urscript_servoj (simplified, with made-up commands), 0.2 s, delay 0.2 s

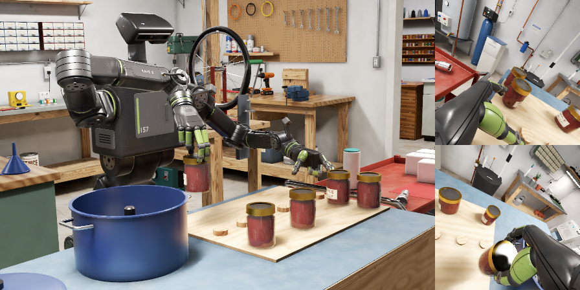R joints 121 37 -106 125 76 -90 108, 432 -136 1091, 0 0 -100, 92 -38 0, 64, tips 15 7 125, 24 86 126, 6 86 125, -10 40 57, -21 41 52. L joints -12 56 4 115 48 -27 82, 497 321 970, 52 -73 -44, -81 -58 0, 96, tips 15 11 123, 23 -104 125, 6 -104 125, -10 -40 66, -21 -39 59. Torso joints 444. Base. Camera 1516 -1179 1383, -68 71 -17, 72 69 -3
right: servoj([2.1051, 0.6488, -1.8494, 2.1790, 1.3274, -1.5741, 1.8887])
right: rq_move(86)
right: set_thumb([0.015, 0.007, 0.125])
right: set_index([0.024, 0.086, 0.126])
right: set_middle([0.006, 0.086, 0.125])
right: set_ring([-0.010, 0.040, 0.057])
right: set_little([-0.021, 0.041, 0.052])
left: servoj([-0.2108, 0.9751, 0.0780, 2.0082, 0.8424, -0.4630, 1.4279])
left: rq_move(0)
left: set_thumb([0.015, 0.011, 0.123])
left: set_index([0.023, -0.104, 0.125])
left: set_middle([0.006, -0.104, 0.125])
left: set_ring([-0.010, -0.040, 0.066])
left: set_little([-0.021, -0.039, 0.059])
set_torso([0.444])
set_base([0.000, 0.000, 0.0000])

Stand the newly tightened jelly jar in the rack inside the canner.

right: servoj([2.1907, 1.1518, -1.7728, 2.2000, 1.5037, -1.2895, 0.8693])
right: rq_move(126)
right: set_thumb([0.016, 0.032, 0.122])
right: set_index([0.023, 0.072, 0.125])
right: set_middle([0.006, 0.072, 0.123])
right: set_ring([-0.010, 0.042, 0.056])
right: set_little([-0.021, 0.041, 0.051])
left: servoj([0.0307, 0.7623, 0.0320, 1.8959, 0.5739, -0.6604, 1.5239])
left: set_thumb([0.016, 0.011, 0.123])
set_base([0.000, 0.000, 0.0005])
